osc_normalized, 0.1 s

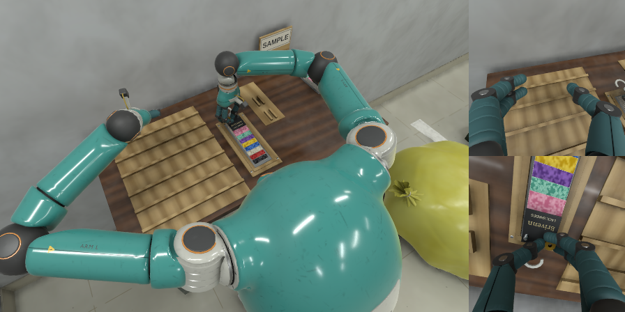R 497 -88 57, 0 0 -100, -26 97 0, 4, tips 0 -11 144, 12 3 143, -12 17 147. L 558 193 185, 72 -23 -65, -30 -95 0, 63, tips 0 41 146, 12 -40 147, -12 -40 146. Base. Camera -96 240 811, 49 -28 -83, -53 -85 -3

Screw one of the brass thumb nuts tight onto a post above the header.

[0.002, 0.002, 0.019, 0.000, 0.000, 0.000, 0.86, 0.000, -0.010, 0.001, 0.000, 0.009, 0.002, 0.000, 0.010, 0.001, 0.000, 0.000, 0.000, 0.000, 0.000, 0.000, -0.01, 0.000, 0.000, 0.000, 0.000, 0.000, 0.000, 0.000, 0.000, 0.000, 0.000, 0.000, 0.000]
